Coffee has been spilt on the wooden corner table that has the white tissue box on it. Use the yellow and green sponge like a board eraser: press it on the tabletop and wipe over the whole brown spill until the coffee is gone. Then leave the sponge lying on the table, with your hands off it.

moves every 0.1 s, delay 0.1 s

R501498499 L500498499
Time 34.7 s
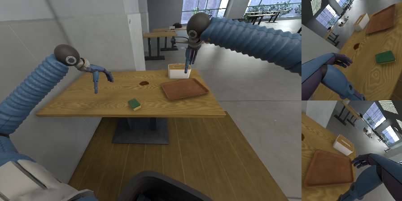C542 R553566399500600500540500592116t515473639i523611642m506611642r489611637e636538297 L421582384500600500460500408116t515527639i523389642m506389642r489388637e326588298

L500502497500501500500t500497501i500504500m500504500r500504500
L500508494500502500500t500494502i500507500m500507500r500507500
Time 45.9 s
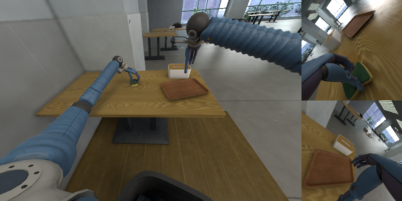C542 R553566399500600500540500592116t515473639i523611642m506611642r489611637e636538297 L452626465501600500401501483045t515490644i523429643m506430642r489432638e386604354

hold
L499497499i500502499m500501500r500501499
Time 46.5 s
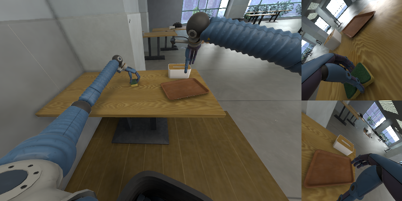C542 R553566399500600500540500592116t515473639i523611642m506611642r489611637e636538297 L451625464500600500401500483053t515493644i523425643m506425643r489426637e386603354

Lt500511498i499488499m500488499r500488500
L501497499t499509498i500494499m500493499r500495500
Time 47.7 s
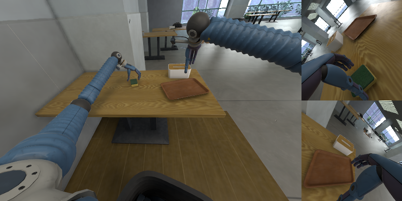C542 R553566398500600500540500592116t515473639i523611642m506611642r489611637e636538297 L451616464500600500402500483094t515513642i523404642m506404642r489403638e386601355

L499456480t500503499e490487500
L499460472
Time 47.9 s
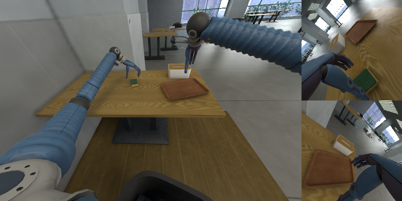C542 R553566398500600500540500592116t515473639i523611642m506611642r489611637e636538297 L451607462500600500402500483095t515512644i523403642m506402642r489402638e385598356

L499465469t500502498
L499475474
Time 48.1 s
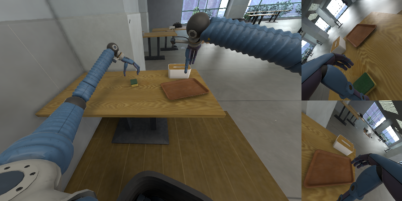C542 R553566399500600500540500592116t515473639i523611642m506611642r489611637e636538297 L451599456500600501402500483099t515516641i523403642m506402642r489402638e381596355

L500482482t500499500
L500490490
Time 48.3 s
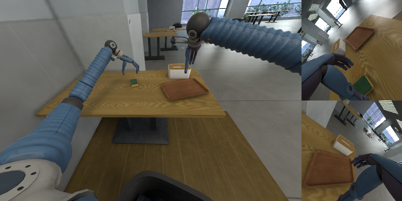C542 R553566399500600500540500592116t515473639i523611642m506611642r489611637e636538297 L451595451500600501402500483098t515515641i523403642m506402642r489402638e378595353

hold
hold
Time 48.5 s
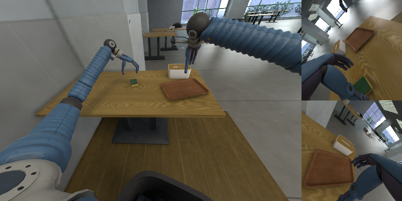C542 R553566399500600500540500592116t515473639i523611642m506611642r489611637e636538297 L451594450500600500402500483097t515515641i523402642m506402642r489402638e377595352

hold
hold
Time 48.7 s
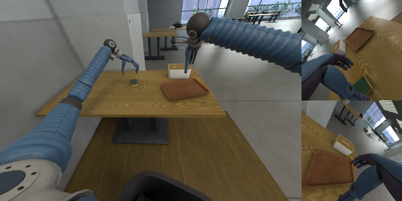C542 R553566399500600500540500592116t515473639i523611642m506611642r489611637e636538297 L451594450500600500402500483097t515515641i523402642m506402642r489402638e377595352

hold
hold
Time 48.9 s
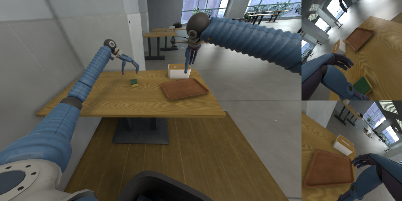C542 R553566399500600500540500592116t515473639i523611642m506611642r489611637e636538297 L451594450500600500402500483097t515515641i523402642m506402642r489402638e377595352

hold
hold
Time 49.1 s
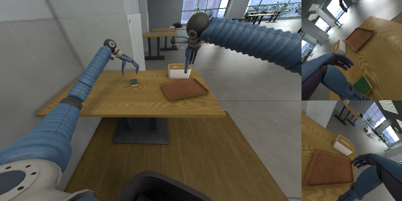C542 R553566399500600500540500592116t515473639i523611642m506611642r489611637e636538297 L451594450500600500402500483097t515515641i523402642m506402642r489402638e377595352

hold
hold
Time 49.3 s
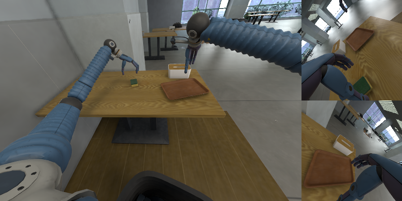C542 R553566399500600500540500592116t515473639i523611642m506611642r489611637e636538297 L451594450500600500402500483097t515515641i523402642m506402642r489402638e377595352

hold
hold
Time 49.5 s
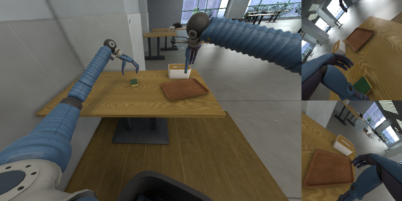C542 R553566399500600500540500592116t515473639i523611642m506611642r489611637e636538297 L451594450500600500402500483097t515515641i523402642m506402642r489402638e377595352

hold
hold
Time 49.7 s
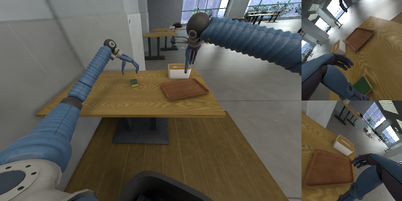C542 R553566399500600500540500592116t515473639i523611642m506611642r489611637e636538297 L451594450500600500402500483097t515515641i523402642m506402642r489402638e377595352

hold
hold
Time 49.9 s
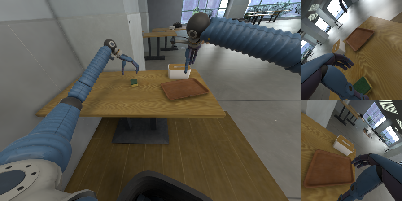C542 R553566399500600500540500592116t515473639i523611642m506611642r489611637e636538297 L451594450500600500402500483097t515515641i523402642m506402642r489402638e377595352

done
